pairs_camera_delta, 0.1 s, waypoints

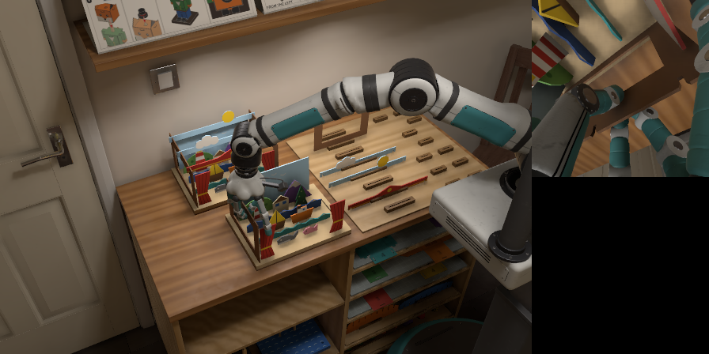R -55 96 1507, -3 74 67, -92 24 -31, 2, tips 0 -8 147, 89 -29 145, 6 7 148, -7 8 147, -89 -29 145. Base. Camera 1213, -3 -75 -66

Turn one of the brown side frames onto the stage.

position x=+0 y=+1 z=+1 rotation rx=+0.0 ry=-0.4 rz=-0.3 grip=+2 thumb thumb_x=+0 thumb_y=+0 thumb_z=+0 index index_x=+0 index_y=+0 index_z=+0 middle middle_x=+1 middle_y=+1 middle_z=+0 ring ring_x=+0 ring_y=+2 ring_z=+0 little little_x=+0 little_y=+0 little_z=+0 | base forward=+0 left=+0 turn_left=+0.0
